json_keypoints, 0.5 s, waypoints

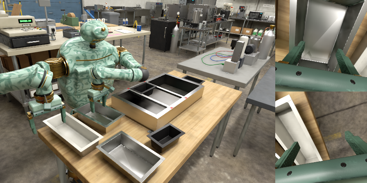R 471 -415 929, 1 0 -100, 0 -100 0, 110. L 381 -119 859, 1 -1 -100, 20 -98 1, 76. Base. Camera 1171 -608 1431, -63 63 -45, 69 73 6
{"right": {"points": [470.1, -414.2, 1048.6, 471.0, -349.7, 928.3, 471.2, -479.7, 928.9]}, "left": {"points": [380.3, -117.9, 978.6, 390.7, -165.7, 859.0, 371.4, -71.7, 858.2]}, "base": [0.0, 0.0, 0.000]}

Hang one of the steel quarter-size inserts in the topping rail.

{"right": {"points": [469.8, -413.9, 1048.9, 470.8, -349.5, 928.6, 470.9, -479.5, 929.2]}, "left": {"points": [378.3, -118.9, 971.3, 389.3, -167.1, 851.9, 369.5, -73.2, 850.7]}, "base": [0.1, -0.2, 0.000]}
